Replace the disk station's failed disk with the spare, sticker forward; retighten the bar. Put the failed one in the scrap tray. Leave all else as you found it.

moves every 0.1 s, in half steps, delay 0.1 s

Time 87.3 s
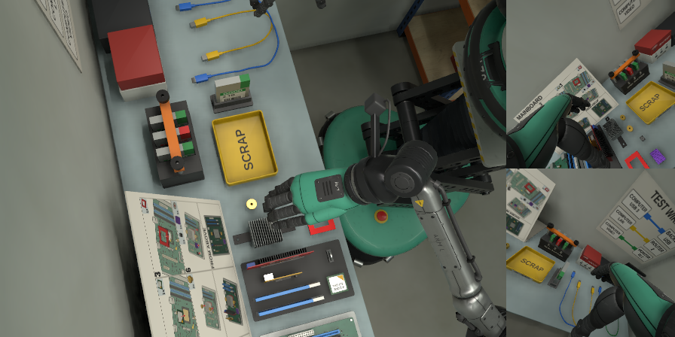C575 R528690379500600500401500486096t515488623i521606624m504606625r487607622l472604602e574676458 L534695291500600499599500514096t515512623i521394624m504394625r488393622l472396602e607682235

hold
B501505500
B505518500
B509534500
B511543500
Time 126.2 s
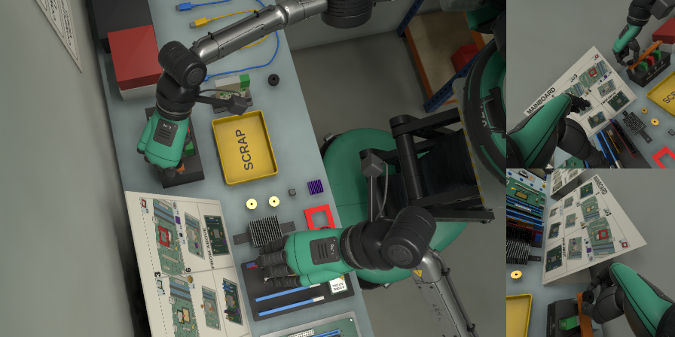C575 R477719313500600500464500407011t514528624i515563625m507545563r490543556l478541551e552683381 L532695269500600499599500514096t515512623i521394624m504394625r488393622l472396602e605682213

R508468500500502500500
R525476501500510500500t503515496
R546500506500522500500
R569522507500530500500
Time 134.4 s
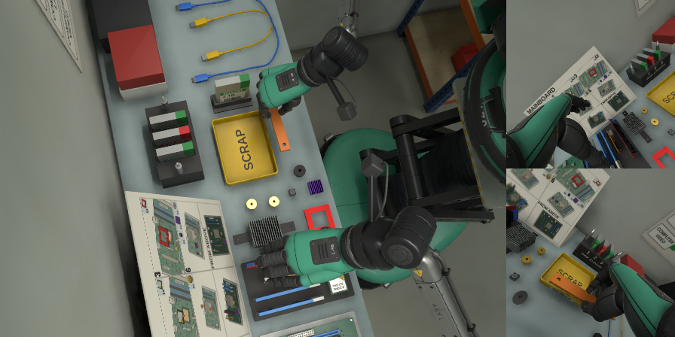C575 R527732343499600500403499476007t515530625i516560626m506545563r490542556l478541551e574699431 L532695269500600499599500514096t515512623i521394624m504394625r488393622l472396602e605682213

R535582509500500497500
R527570505
R514550503
R507532502
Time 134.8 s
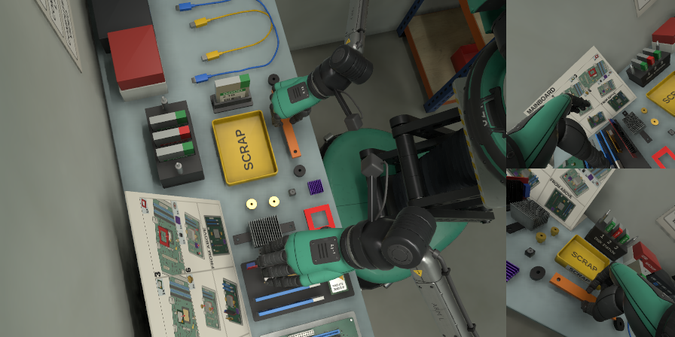C575 R533748344500600500403500476007t515530625i516560626m506545563r490542556l478541551e579703433 L532695269500600499599500514096t515512623i521394624m504394625r488393622l472396602e605682213

R501514501
R500504500
Rt503517495r500501500
hold
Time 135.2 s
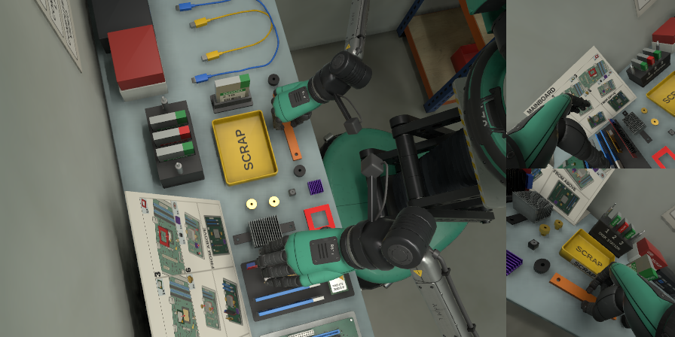C575 R534751344500600500403500476007t515530625i516559626m506545563r490543556l478541551e580704433 L532695269500600499599500514096t515512623i521394624m504394625r488393622l472396602e605682213

Rt502513496i501488496
R500502500t500505499i500496499r500499500
Rt499500500i500501500
Rt500499500
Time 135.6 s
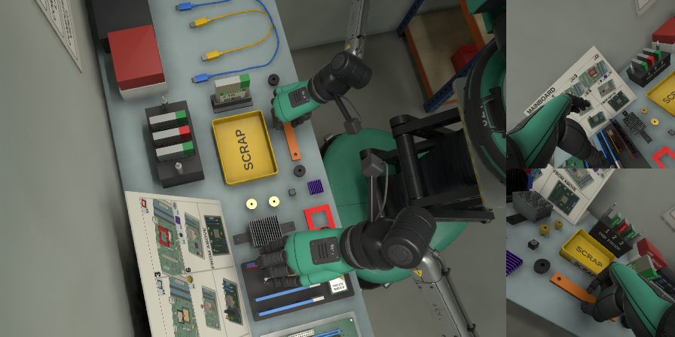C575 R534751344500600500403500476009t515529625i516560626m506545563r490542556l478541551e580704433 L532695269500600499599500514096t515512623i521394624m504394625r488393622l472396602e605682213

R500500500t500499500i500502500
R500498500t500498500i500503500
R500492500t500496500i500507500m500500502r500500501l500499501
R500478500t500491499i499512499m500501504r500499504l500499504
R497462500t500488499i499514499m500499505l500499503
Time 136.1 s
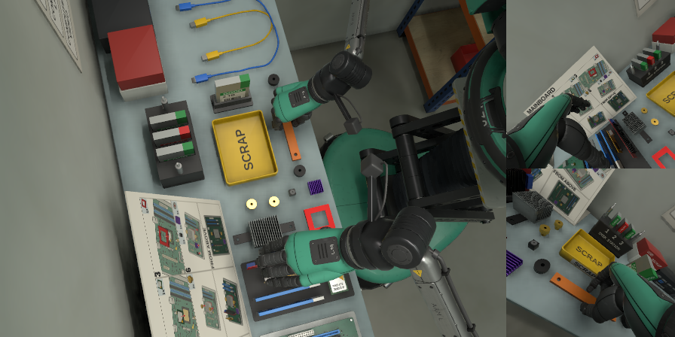C575 R533750344500600500403500476016t515525625i516566626m506545564r490542557l478541552e580704433 L532695269500600499599500514096t515512623i521394624m504394625r488393622l472396602e605682213

R489450497t500486499i499516500m500498508r500499506l501499505
R476446495t500484499i500516500m500498507r500499505l501499504
R461448490t500483500i500516500r500499505l501499504e472480485
R447452486t500486500i500514500m500500502r500500502l500500502
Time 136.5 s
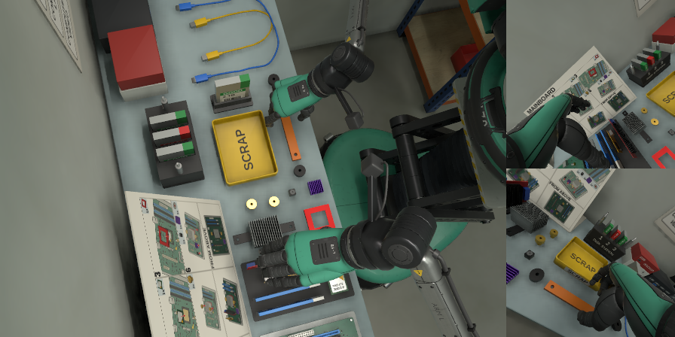C575 R530740344500600500403500476043t515507624i515586625m506543573r490540564l479539558e576700432 L532695269500600499599500514096t515512623i521394624m504394625r488393622l472396602e605682213

R440456485t500493500i500508500r500500501
R438456483
R437456485
R437456485
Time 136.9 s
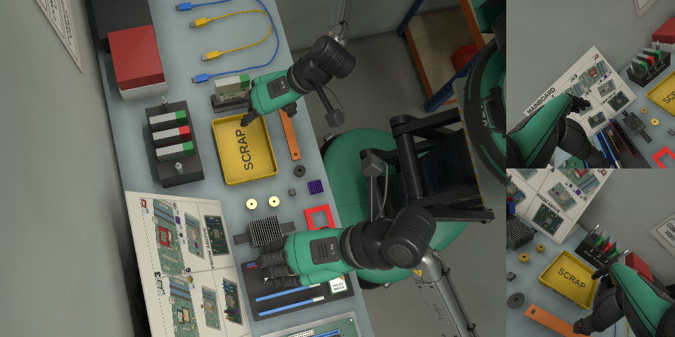C575 R518731340501600500403501476059t515497624i515597625m506543574r490540566l479539559e569698425 L532695269500600499599500514096t515512623i521394624m504394625r488393622l472396602e605682213

R437456485
R437456485
R434460485
R431466484500500503500
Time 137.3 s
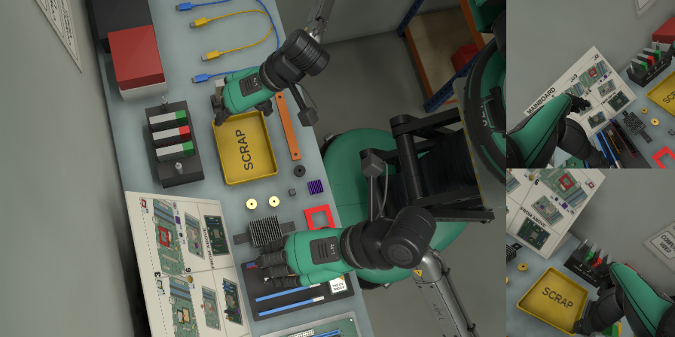C575 R505722337501600500403501476059t515497624i515597625m506543574r490540566l479539559e563695417 L532695269500600499599500514096t515512623i521394624m504394625r488393622l472396602e605682213

R430476483e473480459
R429486481e475480458
R426494481
R424502483
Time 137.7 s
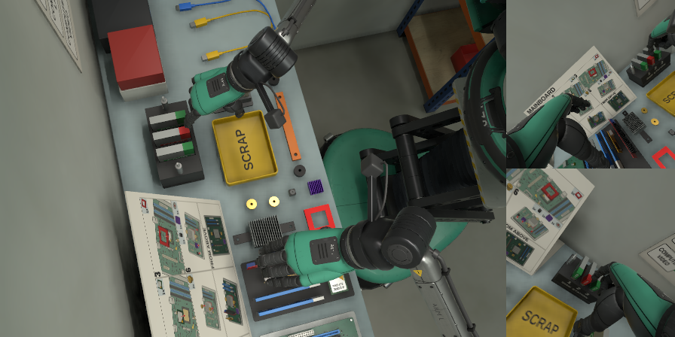C575 R490718334501600500403501476059t515497624i515597625m506543574r490540566l479539559e558691408 L532695269500600499599500514096t515512623i521394624m504394625r488393622l472396602e605682213

R424506483
R430510483
R450518487
R472528493
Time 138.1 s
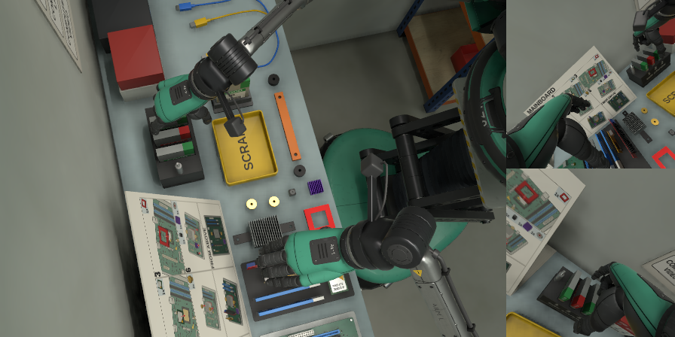C575 R475719330501600500403501476059t515497624i515597625m506543574r490540566l479539559e554689397 L532695269500600499599500514096t515512623i521394624m504394625r488393622l472396602e605682213

R487532498
R497532500
R500530500
R501526501
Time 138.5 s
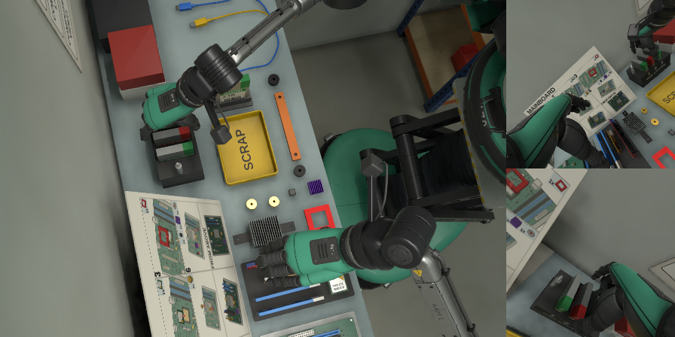C575 R473726329500600500403500476059t515497624i515597625m506543574r490540566l479539559e555691396 L532695269500600499599500514096t515512623i521394624m504394625r488393622l472396602e605682213

R500516500
hold
R501498499
hold
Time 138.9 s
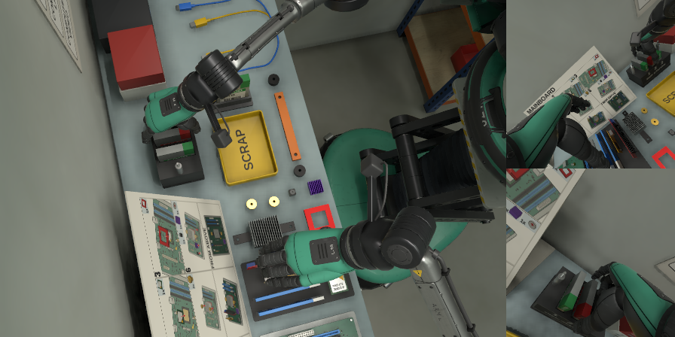C575 R473728329500600500403500476059t515497624i515597625m506543574r490540566l479539559e555692396 L532695269500600499599500514096t515512623i521394624m504394625r488393622l472396602e605682213

Rt500503500i500497500
Rt500505500i500495500
Rt500505500i500495500
Rt500505500i500496500
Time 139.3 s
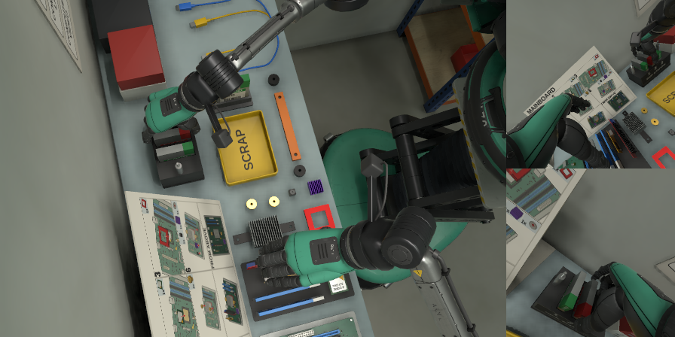C575 R473728329500600500403500476051t515502624i515592625m506543574r490540566l479539559e555692396 L532695269500600499599500514096t515512623i521394624m504394625r488393622l472396602e605682213

Rt500505500i500495500
Rt500505500i500495500
Rt501500500i500495500
Rt501508500i501493500
Rt501523499i502478499m500500497r500501498l500500498
Rt502538494i503465494r500500497l501500497
R500496500t502541493i503462493m500500497r500500497
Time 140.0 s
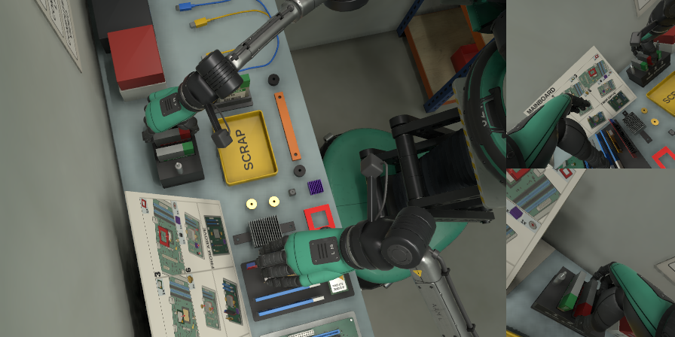C575 R473728329500600500403500476045t515505624i515587625m506544572r490541564l478539558e555693396 L532695269500600499599500514096t515512623i521394624m504394625r488393622l472396602e605682213

R500478500t503542491i504460491m500500497r500500497l501501498
R500456500m500500497r500500497l500500498
R500436500i503460491m500500497r500500497l500500498e492468500
R501436499m500500497r500500497l500500498
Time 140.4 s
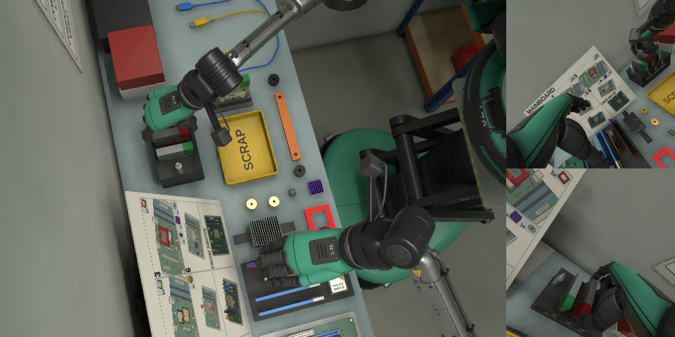C575 R473723330500600500403500476044t515507624i517587626m506544568r490540561l479540555e554690396 L532695269500600499599500514096t515512623i521394624m504394625r488393622l472396602e605682213

R500436500
R500438500m500500497r500501498l500501498
R507436502503500500500
R520432504506500500500
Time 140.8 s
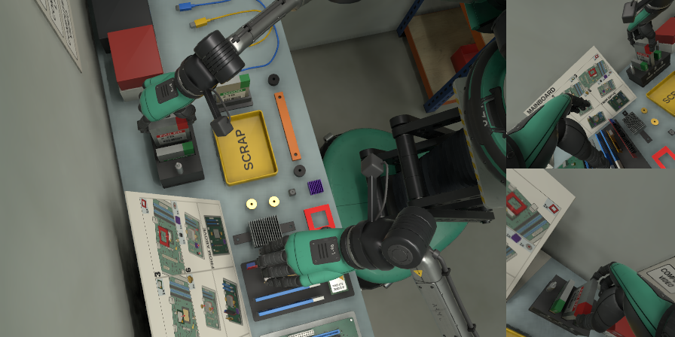C575 R473711330500600500403500476043t515507624i515587625m506544565r491541558l479540553e553684396 L532695269500600499599500514096t515512623i521394624m504394625r488393622l472396602e605682213

R546434509514500503500m500501498r499501499l500501499
R574442516522500507500
R593468518528500507500e504486537
R596500518529500505500r500501499e506496533
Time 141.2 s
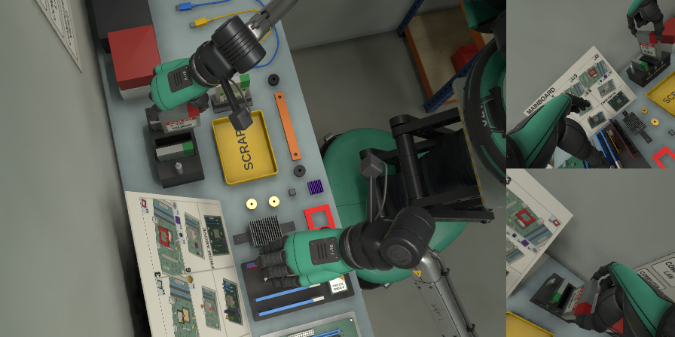C575 R484698332496599511403499476044t515507624i515587625m506545563r490542557l478541551e553680401 L532695269500600499599500514096t515512623i521394624m504394625r488393622l472396602e605682213

R587542515528500504500e509514530
R575570510524500502500e510526523
R568586508522500504500e509532516
R562580505520500504500e509530510
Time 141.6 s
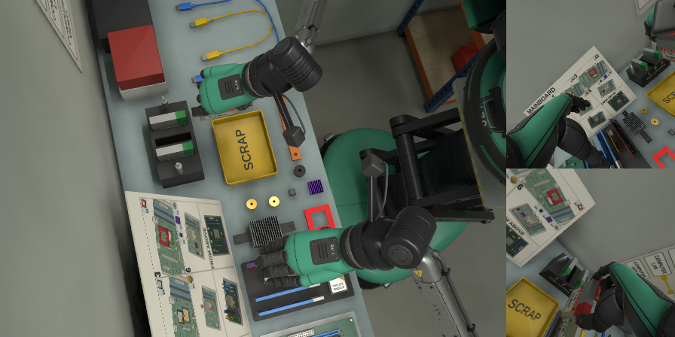C575 R500708335493596529403499476044t515507624i515587625m506545563r490542556l478542551e555684406 L532695269500600499599500514096t515512623i521394624m504394625r488393622l472396602e605682213

R545568505514500501500
R524552502
R510530502
R503510500
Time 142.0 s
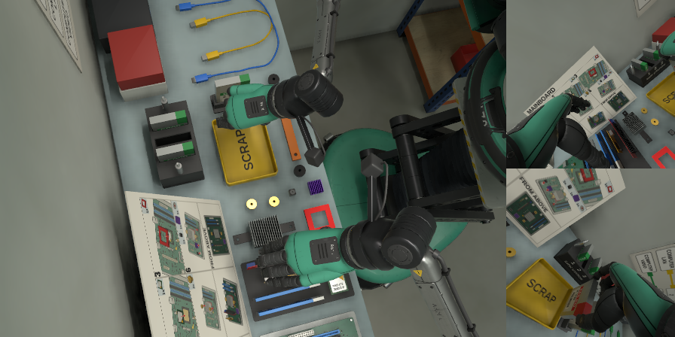C575 R508721337491593536403500476044t515507624i515587625m506545563r490542556l478542551e557689407 L532695269500600499599500514096t515512623i521394624m504394625r488393622l472396602e605682213

hold
hold
hold
hold
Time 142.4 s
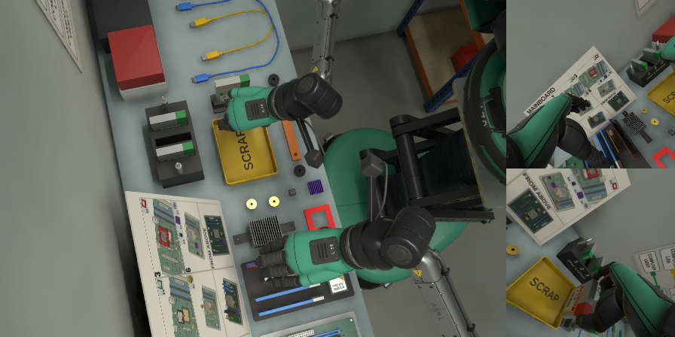C575 R508721337492593536403501476044t515507624i515587625m506545563r490542556l478542551e557689407 L532695269500600499599500514096t515512623i521394624m504394625r488393622l472396602e605682213

R501510499t502534495i503467495r500501499
R501522499t501528496i502472496
R504530499t501525497i501476497
R504530496t501522498i501478498
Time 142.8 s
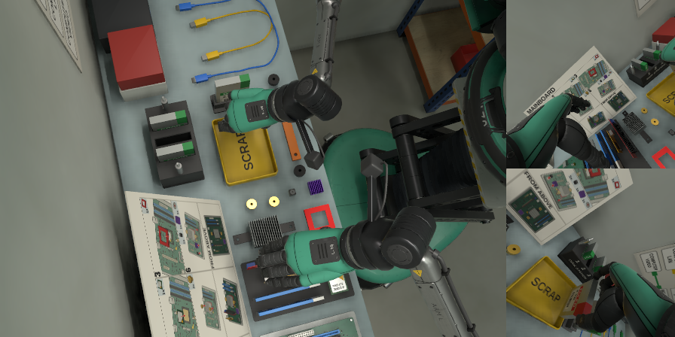C575 R508724336492593536403501476044t515506624i516587625m506545563r490543556l478542551e557691407 L532695269500600499599500514096t515512623i521394624m504394625r488393622l472396602e605682213

R505526487497498500500t500519499i501480499
R507520478492498500500t500518499i501481499
R510518469486500497500t500518499i501483499
R510518466483500496500t500517499
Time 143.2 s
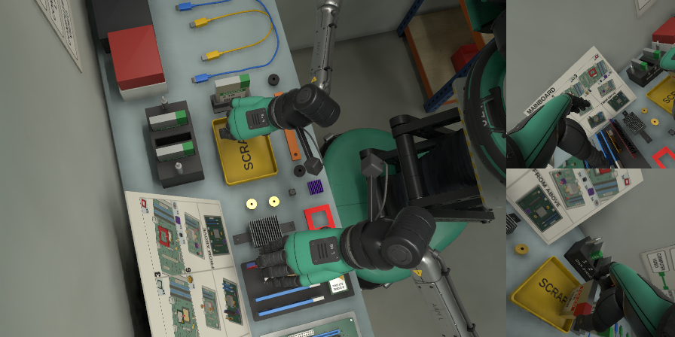C575 R509730333492594533403500476045t515506624i515587625m506545563r490543556l478542551e558694406 L532695269500600499599500514096t515512623i521394624m504394625r488393622l472396602e605682213

R510522469482500495500i501484499
R508528471479500495500t501516500
R507536475479500495500i501485500e508518506
R505538479480500494500
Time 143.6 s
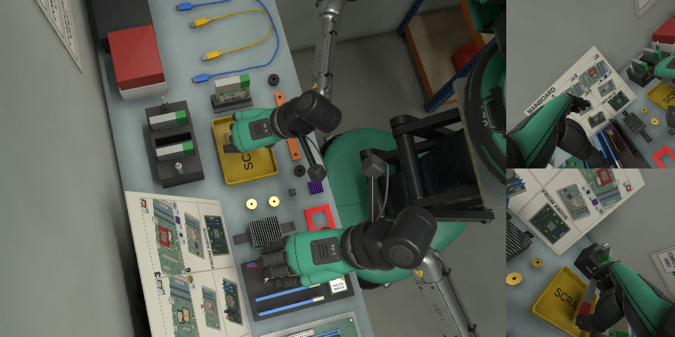C575 R511734326495598520403500476046t515505624i515587625m506545563r490543556l478542551e559698405 L532695269500600499599500514096t515512623i521394624m504394625r488393622l472396602e605682213

R505536482480500494500
R505534485480500494500
R503530489483500496500
R502524493487500498500
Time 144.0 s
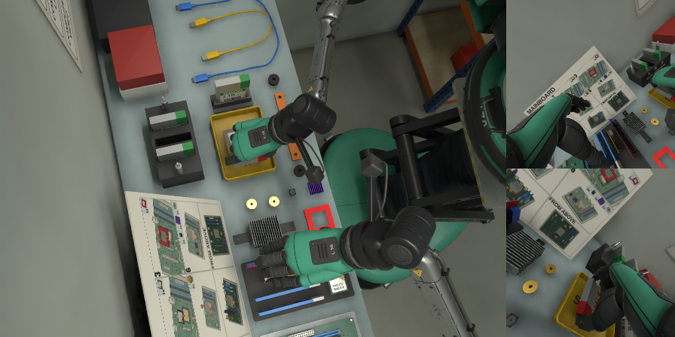C575 R512742321499600506403501475045t515506625i515587626m506545563r490543556l478542551e561702407 L532695269500600499599500514096t515512623i521394624m504394625r488393622l472396602e605682213

R502522496490500498500
R502522496493500498500
R502522496
R502520496
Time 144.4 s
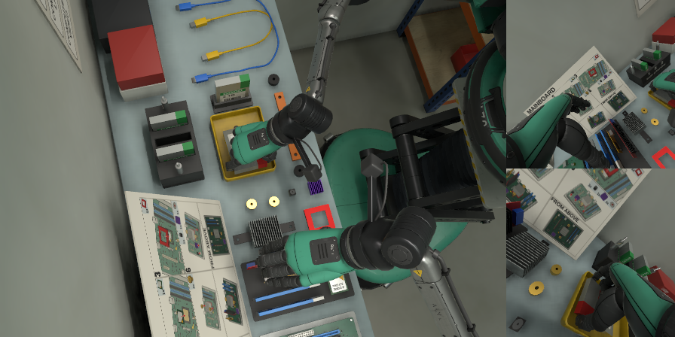C575 R513746320500600501403500475045t515506625i515587626m506545563r490543556l478542551e563704408 L532695269500600499599500514096t515512623i521394624m504394625r488393622l472396602e605682213

hold
hold
hold
hold
R500500500
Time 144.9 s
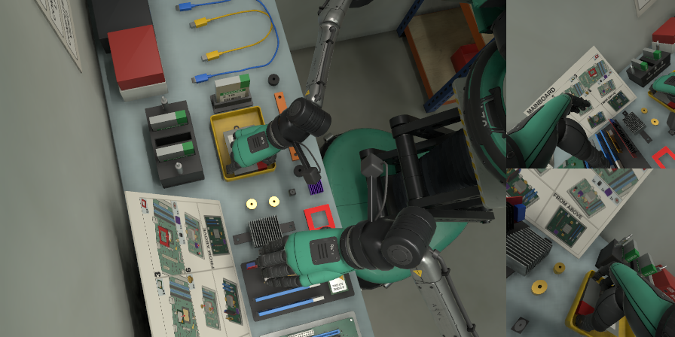C575 R513749320500600500403500475045t515506625i515587626m506545563r490543556l478542551e563705407 L532695269500600499599500514096t515512623i521394624m504394625r488393622l472396602e605682213

Rt500507500i500493500
R500498500t499500500i500500501
Rt500499500i500501500
R500496500t500499500i500501500
R501486501t500498500i500502500
R501470501t500497500i500502500
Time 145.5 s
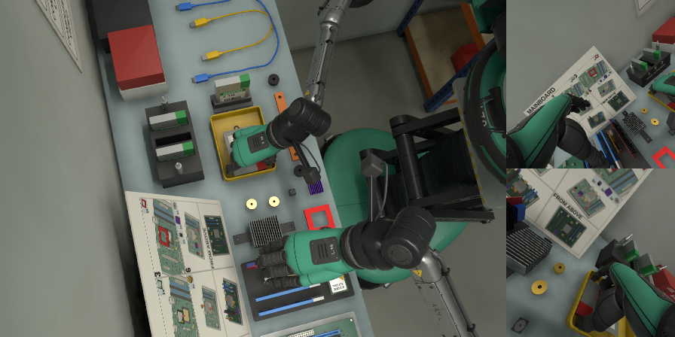C575 R513749320500600500403500475049t515504624i515590626m506545563r490543556l478542551e563705407 L532695269500600499599500514096t515512623i521394624m504394625r488393622l472396602e605682213

R500458500t500496500i500504500m500500501r500499501l500500501
R500452500m500499505r500498504
R496448517m500498507l501498505e492476515
R488446546m500499507r500499507l500499503e500470538
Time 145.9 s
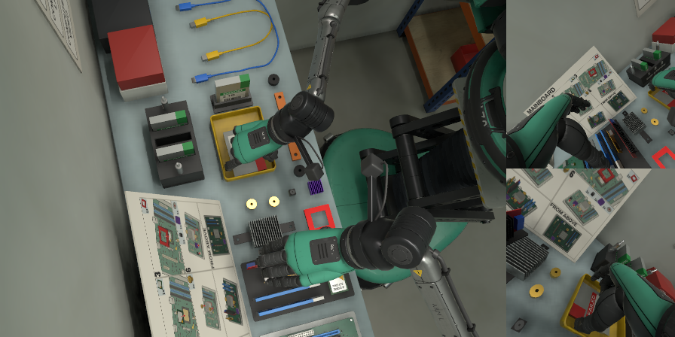C575 R513740320500600500403500475054t515500624i515594626m506544566r490542558l478541552e562701408 L532695269500600499599500514096t515512623i521394624m504394625r488393622l472396602e605682213

R481448571m500500506r500499505l501497504e510470556
R478450588499502499500r500499505l501498503e520470566
R475452597m500501503r500500502
R473452598r500500502
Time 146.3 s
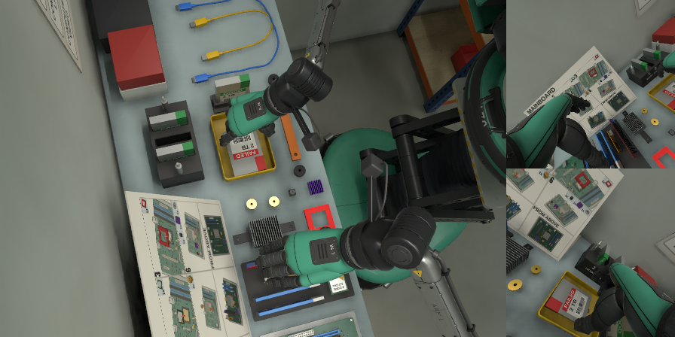C575 R509729335500600500403500476054t515500624i515594626m506543573r490540565l479538558e565695421 L532695269500600499599500514096t515512623i521394624m504394625r488393622l472396602e605682213

R473452595m500500501l500501501
R476454592
R480470578l500501501
R485494555
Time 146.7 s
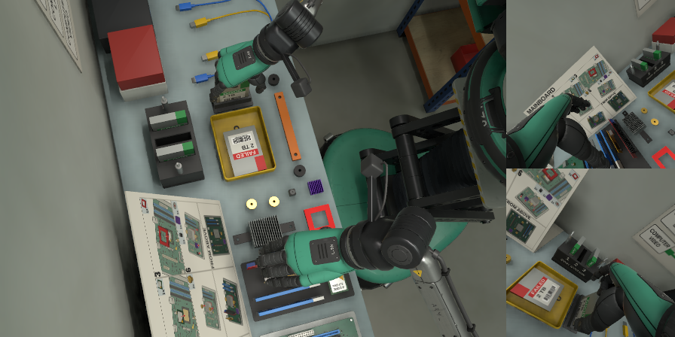C575 R504720354500600500403500476054t515500624i515594626m506544574r490540566l479539559e572690433 L532695269500600499599500514096t515512623i521394624m504394625r488393622l472396602e605682213

R493510531l500500501
R497508511
hold
hold
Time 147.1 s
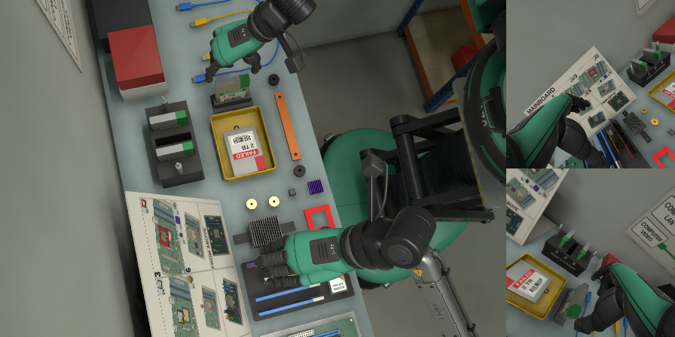C575 R502721360500600500403500476054t515500624i515594626m506543574r490540566l479539560e574690435 L532695269500600499599500514096t515512623i521394624m504394625r488393622l472396602e605682213

hold
R503512497t500497500i500503500
R504524496
R504528496
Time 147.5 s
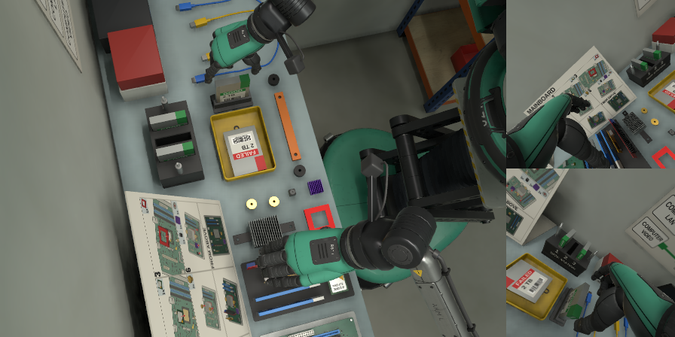C575 R503723360500600500403500476058t515497624i515597626m506543574r490540566l479539560e574691435 L532695269500600499599500514096t515512623i521394624m504394625r488393622l472396602e605682213

R501522499
R500520500e501500501
R500520500
R500512500
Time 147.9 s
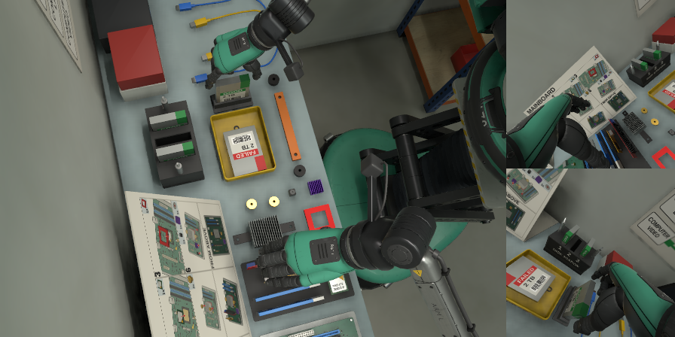C575 R503728359500600500403500476059t515497624i515597626m506543574r490540566l479539560e574691435 L532695269500600499599500514096t515512623i521394624m504394625r488393622l472396602e605682213

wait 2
Rt500502500i500499500
Rt500505500i500496500
hold
Rt500504500i500497500
Rt500504500i500497500
Rt500504500i500497500
Rt500504500i500497500
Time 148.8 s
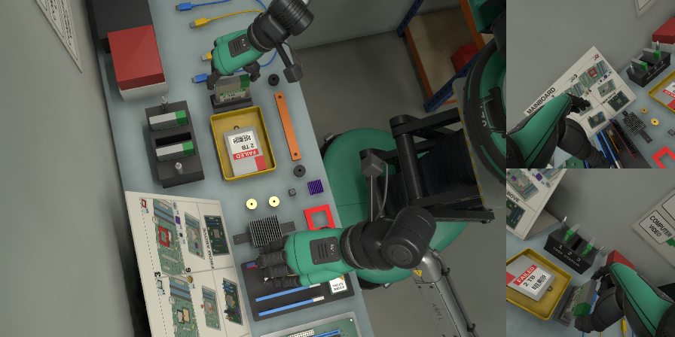C575 R503729359500600500403500476048t515504624i515590626m506543574r490540566l479539560e575691435 L532695269500600499599500514096t515512623i521394624m504394625r488393622l472396602e605682213

Rt500499500i500497500
Ri500497500
Rt500508500i500495500
Rt501524498i501480499m500500497r500500497l500500498
Rt502537494i503466495l501500497
R500496500t503539493i504461493m500500497r500500497
R500482500t503540492i504459492m500500497r500500497l501501497
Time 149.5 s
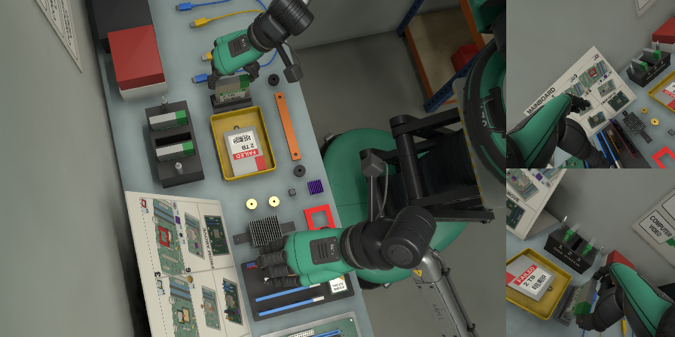C575 R503729359500600500403500476043t515508624i515588626m506544571r490540563l479539557e575691435 L532695269500600499599500514096t515512623i521394624m504394625r488393622l472396602e605682213

R500466500m500500497r500500497
R501454499m500500497r500500497l500500498
R500450497m500500497r500500497l500500498
R498448491
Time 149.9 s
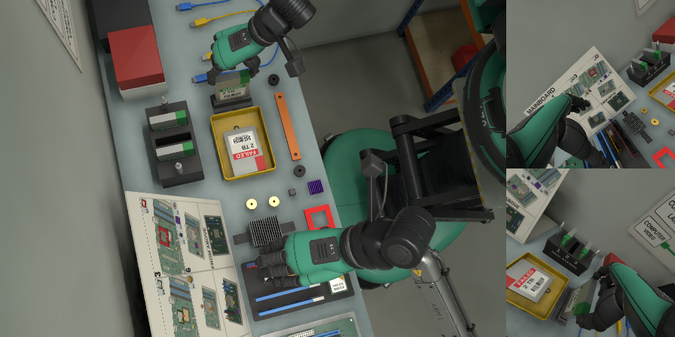C575 R503721359500600500403500476043t515508625i515588626m506544567r491540560l479540554e573689435 L532695269500600499599500514096t515512623i521394624m504394625r488393622l472396602e605682213

R492448480m500500497r500501497l500501498
R484454450
R475460423
R470464405m500501498r499501499l500501499e441488415
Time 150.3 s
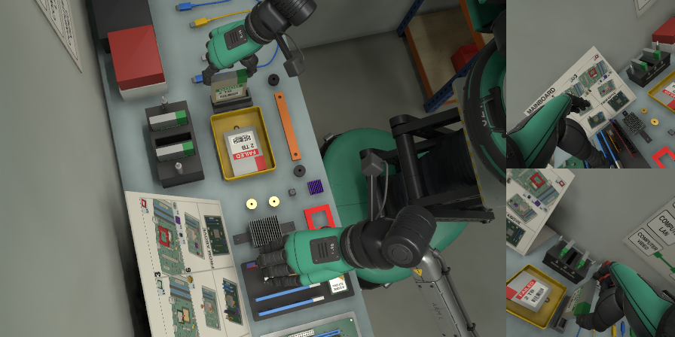C575 R500712350501600500403501476043t515508625i515588626m507544565r491541557l479540552e566688426 L532695269500600499599500514096t515512623i521394624m504394625r488393622l472396602e605682213

R466466407501500501500e447482413
R449480424e458482419
R429494446t504540491r500502499
R411502465
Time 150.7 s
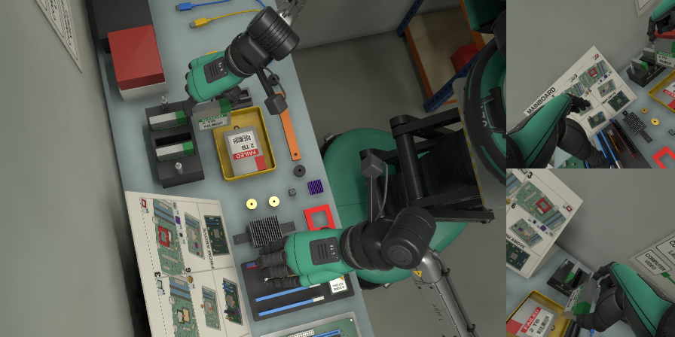C575 R489707334501600500403501476044t515508625i515588626m507545563r490542556l478541551e556685409 L532695269500600499599500514096t515512623i521394624m504394625r488393622l472396602e605682213

R410506476
R428506484
R451502488
R475500496
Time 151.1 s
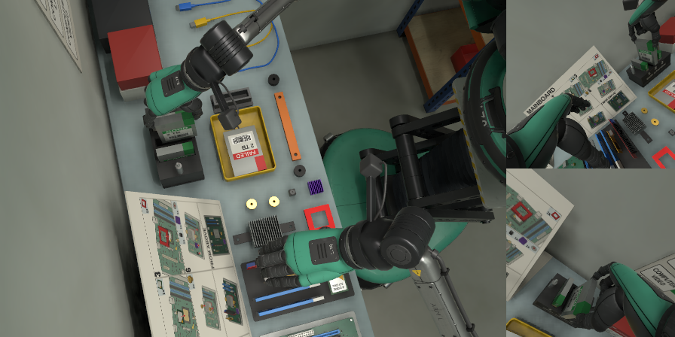C575 R474709330501600500403501476043t516508625i515588626m507545563r490543556l478541551e553682397 L532695269500600499599500514096t515512623i521394624m504394625r488393622l472396602e605682213

hold
hold
hold
R501506501
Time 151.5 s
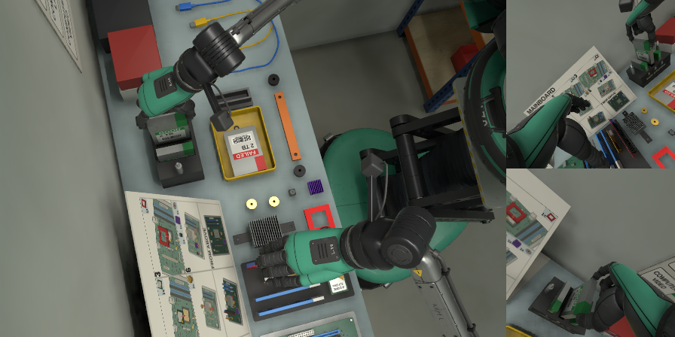C575 R473709330500600500403500476043t516508625i515588626m507545563r490543556l478541551e553682396 L532695269500600499599500514096t515512623i521394624m504394625r488393622l472396602e605682213

R501516501500498500500
R501522501
R501522501
R500528500
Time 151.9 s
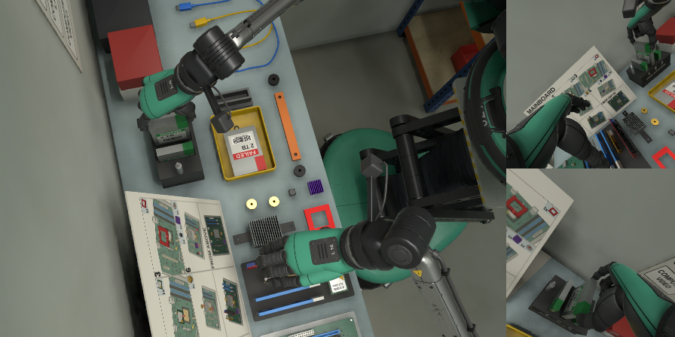C575 R473713330500600500403500475043t516508624i515588626m507545563r490543556l478541551e553684397 L532695269500600499599500514096t515512623i521394624m504394625r488393622l472396602e605682213

R500536500
R501546501
R501546501
R501542501e504514507
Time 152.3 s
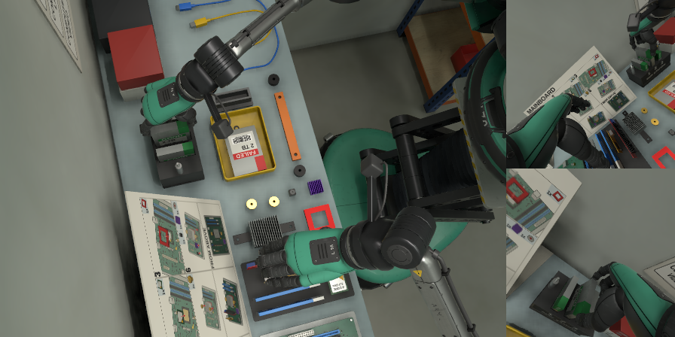C575 R473722330500600500403501475043t516508624i515588626m507545563r490543556l478541551e554688397 L532695269500600499599500514096t515512623i521394624m504394625r488393622l472396602e605682213

R500534500
R500526500
R501522499
R503522500
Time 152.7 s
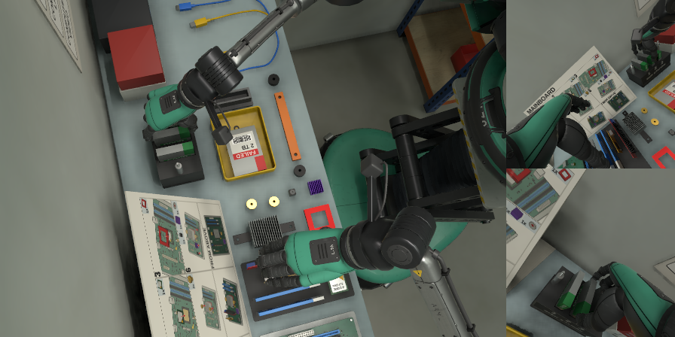C575 R473728330500600500403500475044t516508624i515588626m507545563r490543556l478541551e555690398 L532695269500600499599500514096t515512623i521394624m504394625r488393622l472396602e605682213

R501526501
R500526503
R499526501
hold
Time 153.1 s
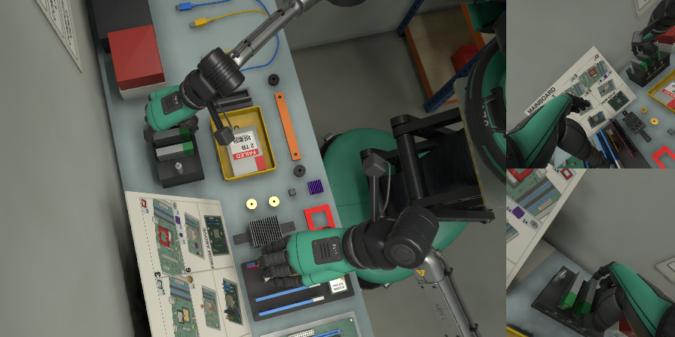C575 R473728330499600499403499475044t516508624i515588626m507545563r490543556l478541551e555691398 L532695269500600499599500514096t515512623i521394624m504394625r488393622l472396602e605682213

hold
R500516503
R500506503
R500498503
R500492503
R501490501
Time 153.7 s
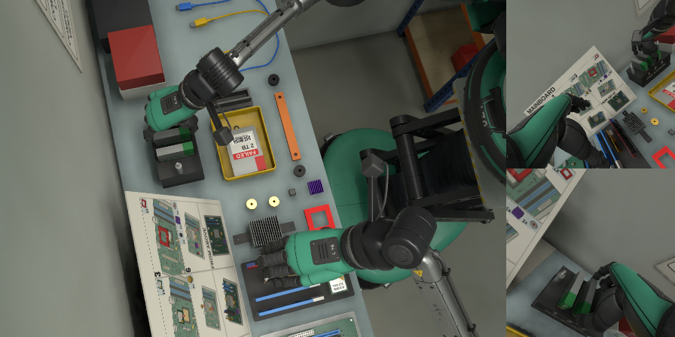C575 R473728330500600500403500475044t516508624i515588626m507545563r490543556l478541551e555691398 L532695269500600499599500514096t515512623i521394624m504394625r488393622l472396602e605682213

hold
R500492500
hold
hold
R500494500t501531495i502469496
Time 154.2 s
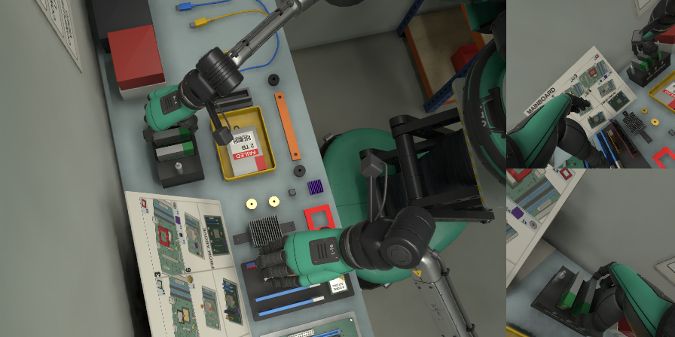C575 R473728330500600500403500475044t516507624i515588626m507545563r490543556l478541551e555690398 L532695269500600499599500514096t515512623i521394624m504394625r488393622l472396602e605682213

R501496501t500511500i500489500
R501498501t500499500i500501500
Rt500499500i500501500
R501496501t500499500i500502500
R501492501t500499500i500502500
R500482500t500495499i500505500m500500502r500499501l500499501
